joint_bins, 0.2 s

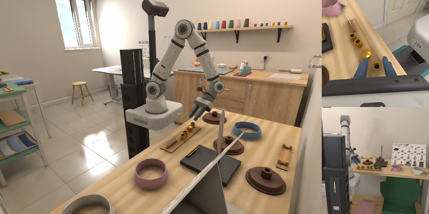R joints -14 24 130 -37 65 159, 367 -50 72, -32 -63 -70, -89 46 0, 38. Torso joints 404. Base. Camera 774 -897 500, -56 74 -36, 80 59 -3

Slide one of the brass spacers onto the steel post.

128 129 128 128 127 129 88 128 128 128 128
